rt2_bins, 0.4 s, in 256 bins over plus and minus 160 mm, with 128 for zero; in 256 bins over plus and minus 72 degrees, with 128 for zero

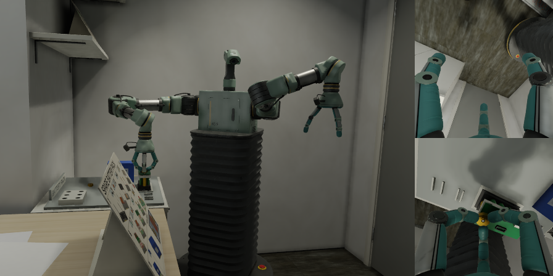R 405 -268 102, 0 0 -100, -88 -48 0, 19, tips 0 -18 131, 15 8 132, -15 8 132. L 330 501 334, 0 0 -100, 0 -100 0, 142, tips 0 82 147, 71 -41 147, -71 -41 147. Base. Camera 1740 537 470, -93 -35 -13, -36 93 3

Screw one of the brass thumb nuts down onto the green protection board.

0 128 129 128 128 128 38 248 128 128 128 128 128 128 127 128 128 128 128 128 128 128 128 0 128 128 128 128 128 128 128 128 128 128 128 128
